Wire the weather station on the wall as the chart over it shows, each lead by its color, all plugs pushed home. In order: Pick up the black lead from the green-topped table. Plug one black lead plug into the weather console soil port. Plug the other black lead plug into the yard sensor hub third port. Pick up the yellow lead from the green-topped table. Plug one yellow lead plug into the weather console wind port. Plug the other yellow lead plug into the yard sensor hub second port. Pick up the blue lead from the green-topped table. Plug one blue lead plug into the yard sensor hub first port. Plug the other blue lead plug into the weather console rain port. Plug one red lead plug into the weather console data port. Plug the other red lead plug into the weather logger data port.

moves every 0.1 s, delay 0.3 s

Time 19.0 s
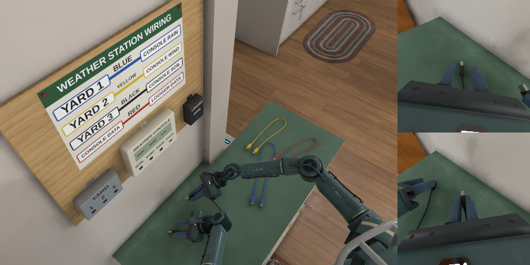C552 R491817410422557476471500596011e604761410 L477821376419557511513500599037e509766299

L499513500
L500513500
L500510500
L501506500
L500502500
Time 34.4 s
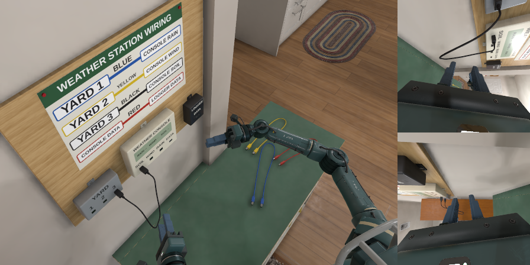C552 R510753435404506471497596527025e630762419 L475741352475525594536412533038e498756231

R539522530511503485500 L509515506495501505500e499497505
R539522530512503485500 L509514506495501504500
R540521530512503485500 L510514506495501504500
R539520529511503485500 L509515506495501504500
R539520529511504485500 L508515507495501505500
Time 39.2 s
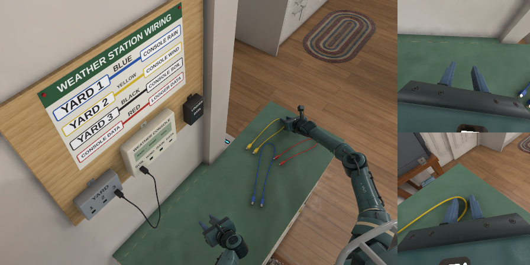C552 R612827528472557578594501534025e652771420 L508805379454557568583500556038e498763276

hold
hold
hold
hold
hold
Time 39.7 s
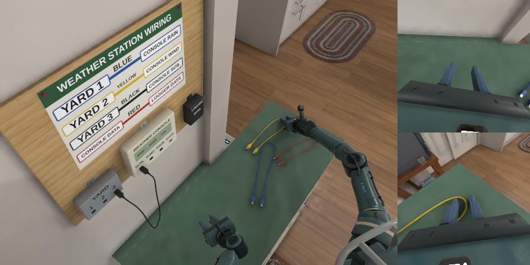C552 R612827528472557577594501534021e652771420 L508805380454557568583500556038e498763276

hold
hold
hold
R499481499498498499500
R496459497497496498500
R492446494496494498500
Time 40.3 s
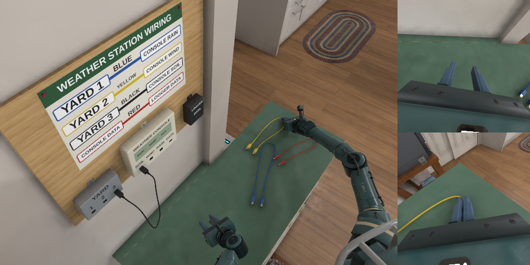C552 R612827528472557577594500534002e652771420 L508805380454557568583500556038e498763276

R490449492496494498500
R487453489497495499500
R483455484497496499500e509478497
R481455482497496499500e505478498
R480456482497495499500
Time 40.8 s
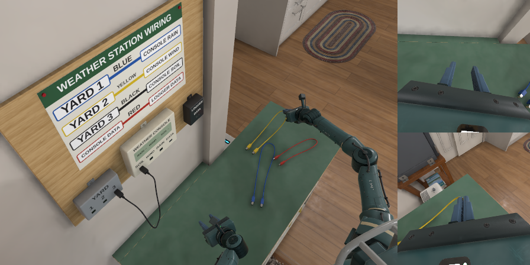C552 R609807526468562572591500541002e658762420 L508805380454557568583500556038e498763276

R477459479497496498500
R474462475497496498500
R472464473498496499500
R472465473498496499500
R473465473497496499500
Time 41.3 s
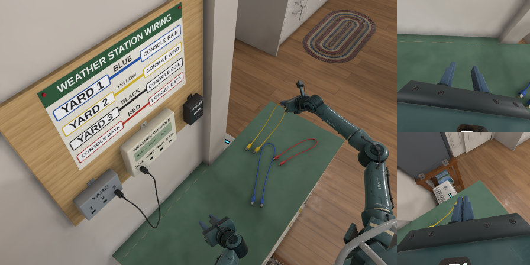C552 R599783516464567565587500548002e661751418 L508805380454557568583500556038e498763276

R473463474497496498500
R475461476497496498500
R477460477497495498500
R477463477497496498500
R476468475497499498500
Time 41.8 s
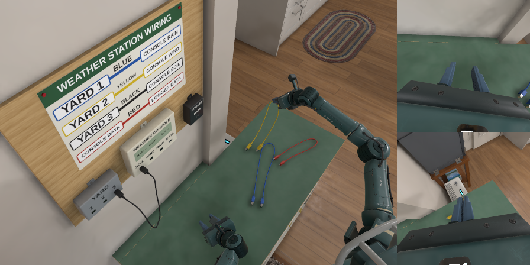C552 R584763501461571559583500555002e657743418 L508805380454557568583500556038e498763276

R473481468498504499500e486482495
R471494462498508499500e490485495
R470500460499510499500e487487495
R471501460499511499500
R471500459498511499500
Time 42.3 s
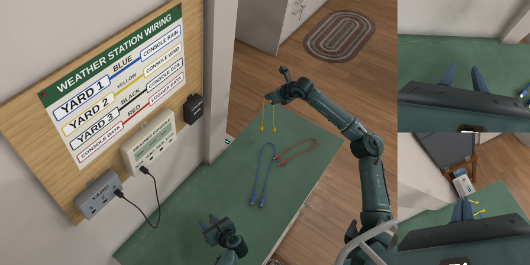C552 R570745486462575554582500557002e647733415 L508805380454557568583500556038e498763276

R470500459498511499500
R469500459498510500500
R470501459498510500500
R470502459498511499500
R470503459498511499500e463488482
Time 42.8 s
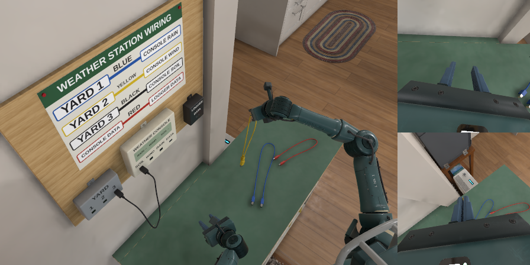C552 R554745464475577559592500539002e636726412 L508805380454557568583500556038e498763276

R470504458498511500500
R470503459499510500500
R469504458499510500500
R470504459498511500500
R471504459498511500500
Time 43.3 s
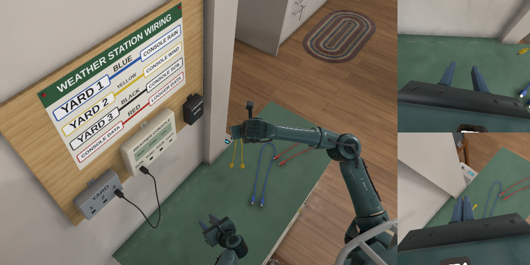C552 R538746441488579560598500520002e617720404 L508805380454557568583500556038e498763276

R471505460498510500500
R476511466498511500500
R483520474497512500500
R495528482496513501500
R509532487495514501500
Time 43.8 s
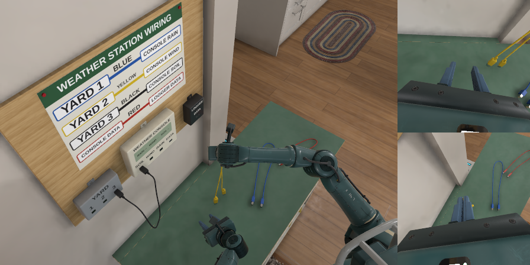C552 R521749418500582558600500500002e594721387 L508805380454557568583500556038e498763276

R525524482494512501500e517495518
R536513473495509501500e530478518
R542510468495507501500e533475516
R541515468495506501500e531483516
R539519470495505501500
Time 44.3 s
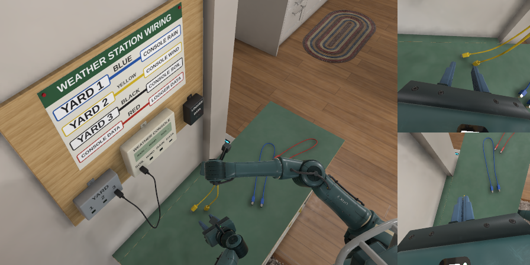C552 R522762407512586550597500476002e589725385 L508806380454558568583500556038e498763276

R539521470495503501500
R537524471495502501500
R534528472496501501500
R533532474496499501500
R532534475495498501500
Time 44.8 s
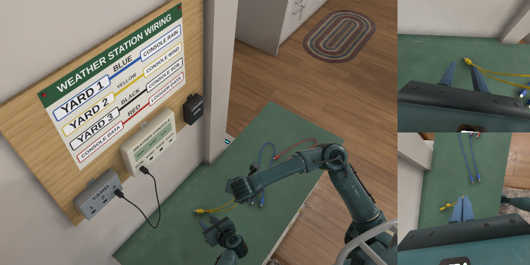C552 R544771390514590542594501466001e605717394 L508805380454557568583500556038e498763276

R528538477495497501500
R525541479495496501500
R523542482496495501500e500512508
R521544483496495501500e496514507
R517547486495495500500e493522509
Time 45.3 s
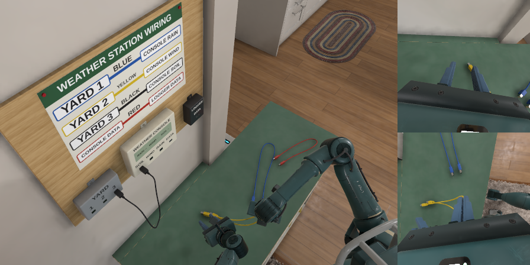C552 R561789376511593535595501468001e612720401 L508805380454557568583500556038e498763276

R513549490495494500500e491532511
R510549492496494501500e491532510
R509546492496495502524e491528506
R505528495497497501500
R502510498
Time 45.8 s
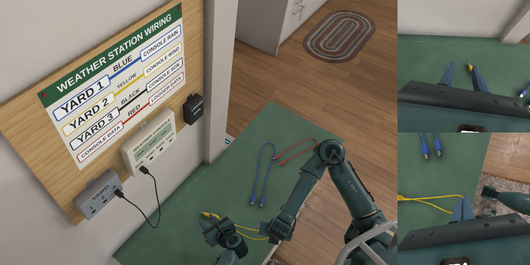C552 R571815368507595529597499477001e609732406 L508805380454557568583500556038e498763276

hold
hold
hold
R490484507501498500512 L497501494499502499500
R480471513502495501500 L493502489498503499500
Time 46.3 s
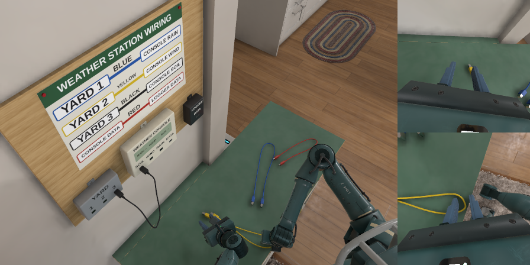C552 R574828366505597525598500482025e607740408 L508805380454557568583500556038e498763276

R477476514504490501500 L492501488498503500500
R478489514505485502500 L494500489498503500500
R475495516506482503500 L494500490499503500500
R472497518506482503500 L494499490499502500500
R468498520506483503500e496497496 L493500490499502500500e498494487
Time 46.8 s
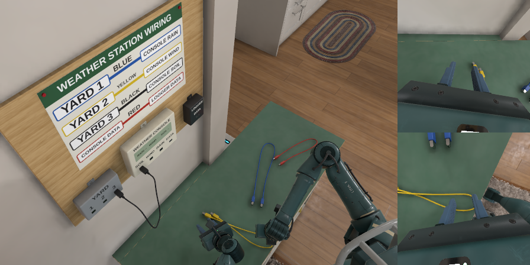C552 R566819371500596530600502493037e609735407 L505806375458559568585501552038e497762271

R465497520506483504500 L493500491499502500500
R461495520506482505500 L493501491499502500500
R459495520506482505500 L493501493499503500500
R458493520506483506500 L493502495500502501500
R459492518506483506500e496500498 L494503496500502501500
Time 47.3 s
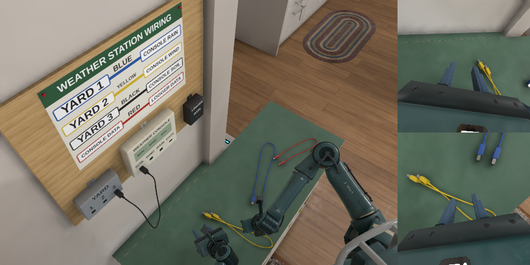C552 R549817381483591537596507527037e608734406 L502806370460561569587502549038e495760264

R461493515507483507500 L496504497
R464495512508484507500 L497504499501501500500
R468498510509485507500 L498505499
R472500508510485507500 L498504499501501500500
R475502506510485507500 L499504499501501500500
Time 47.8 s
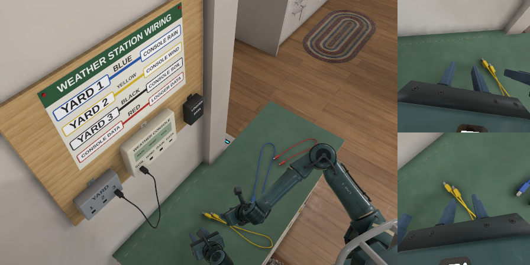C552 R526813391461583539581511558037e606735406 L499807368463560570589503545038e495760259

R478505504510486507500e495507499 L499504499
R482507503511487508500e495508499 L499503499501500500500
R483508502511487508500 L499502498502500500500
R484513503509488507500 L498503497502501499500
R486518503507490506500 L497503496502501499500
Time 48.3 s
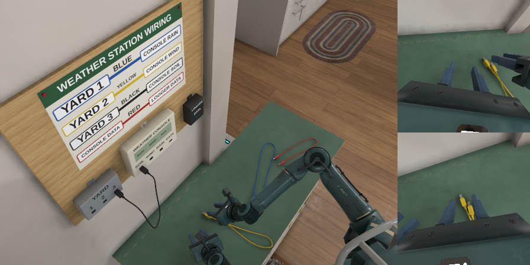C552 R512814395440569540561506579037e602739405 L498809367463559572590502544038e495762258

R492513502504494503500 L498502497
R497504501502498501500 L500500499
L500500499
hold
hold
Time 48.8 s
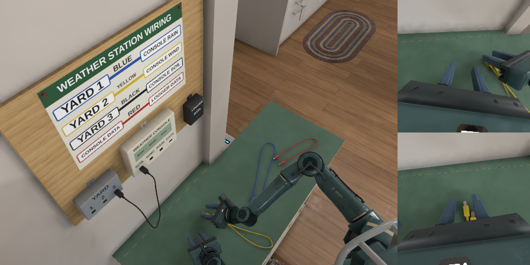C552 R505820397428558538546500589037e600747406 L497811366465557574590500543038e495764254

hold
R499505500500500500490
R497511500
R497514500
R498513499e495509498
R497508494e494503496
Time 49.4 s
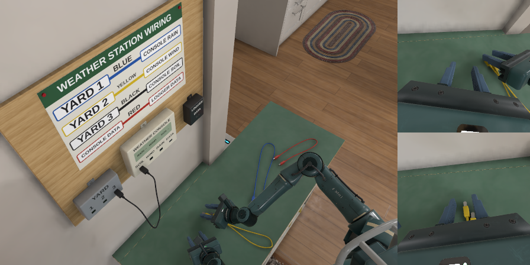C552 R505821397427557538546500589033e600748406 L497811365464557574590500543038e495764254

R495503489e492501494
R494501486e491501493
R496500485e492502494
R506497489e499499499
R514495493499500500500e506495504
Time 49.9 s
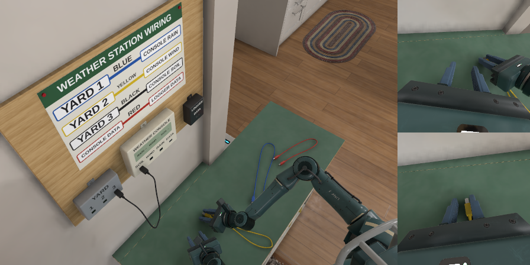C552 R503826394427557538546500589027e596752404 L497811366464557574590500543038e495764254

R511495498e506495504
hold
hold
hold
R501500500500495500497
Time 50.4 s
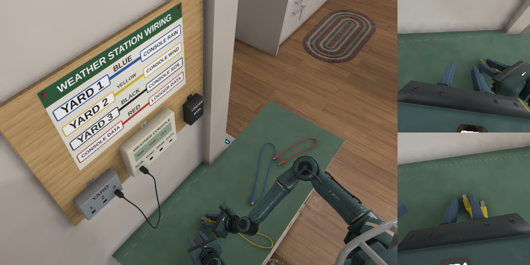C552 R506825389427558538546500589027e596751404 L497811366465557574590500543038e495764254

R502500499500490500500e514504511
R503500499500489500500e518509514
R503501500500489500500e518510513
R502502500500493501500e514511510
R501503500
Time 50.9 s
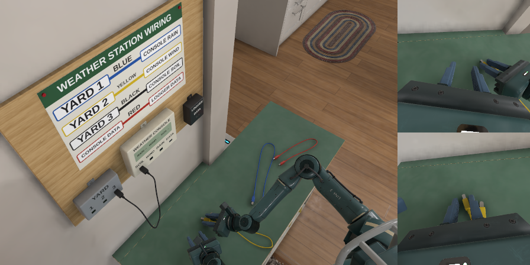C552 R506825389425558532540500592024e599751406 L497811365464557574590500543038e495764254

R500507500500500500500
R500509500
R500506499
hold
hold
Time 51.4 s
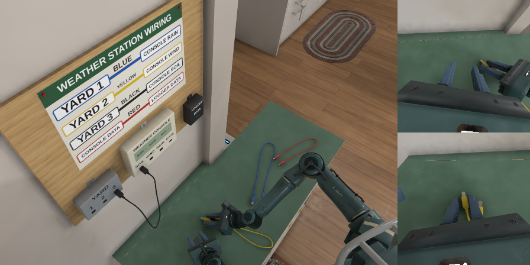C552 R507826389422557525530500595024e604756410 L497811365464557574590500543038e495764254

hold
hold
R500503500499500499475
hold
hold
R501502499500500500500
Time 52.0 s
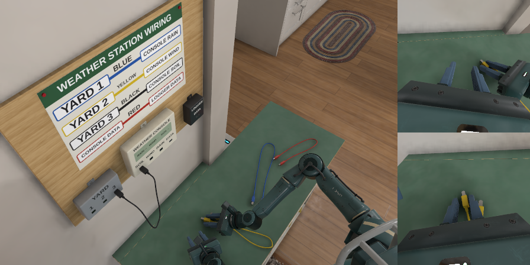C552 R507827389422557525530500595024e604757410 L497811365464557574590500543038e495764254

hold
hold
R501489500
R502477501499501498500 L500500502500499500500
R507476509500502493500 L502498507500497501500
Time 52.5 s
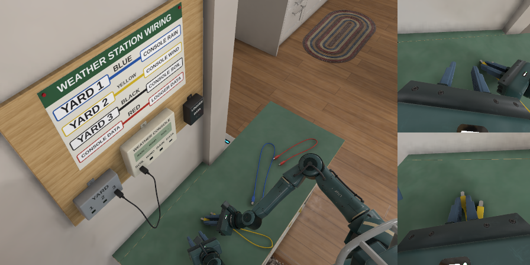C552 R507827389421557525530500595011e604757410 L497811366464557574590500543038e495764254

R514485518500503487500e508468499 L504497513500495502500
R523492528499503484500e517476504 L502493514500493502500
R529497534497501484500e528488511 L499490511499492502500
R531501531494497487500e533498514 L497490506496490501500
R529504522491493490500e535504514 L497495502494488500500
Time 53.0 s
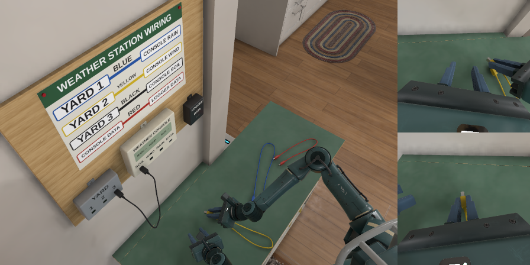C552 R512818394431567527533496594013e607746410 L498810369460557572588502548038e495765259

R522504510490490495500e530506511 L504504503495485499500
R515503500490488500500 L512512507496484499500
R511502500492488504500 L520516515498484499500e516507548
R510500506495489507500 L525516523500483499500
R511498513499491509500 L527515529502483500500
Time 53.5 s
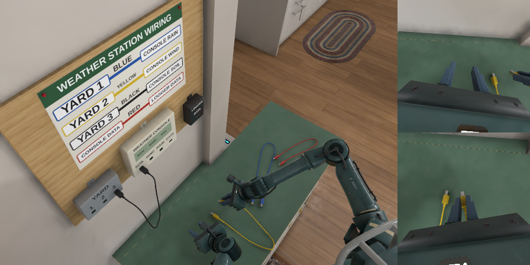C552 R526819406441581509522505598011e624745416 L498808372445561556574506567038e497763272

R512497518501492510500 L526513531504484501500
R513497521503493511500 L522512529505484501500e536506547
R513498522505494512500 L519511526505485501500e538496544
R513497521507494513500 L515509520504489502500e532493533
R512497519507495512500 L510508513502494501500
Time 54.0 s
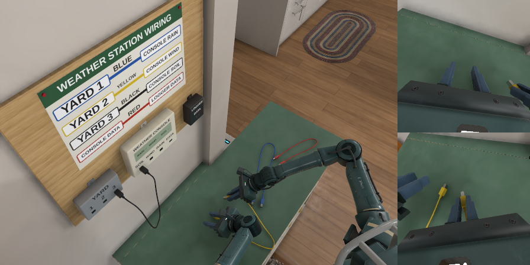C552 R532818412430571494502511599011e639751420 L511816386430561538550504586038e510770299

R507497511505498508500 L505505507501497500500
R502499504
hold
hold
L501503500500508500500
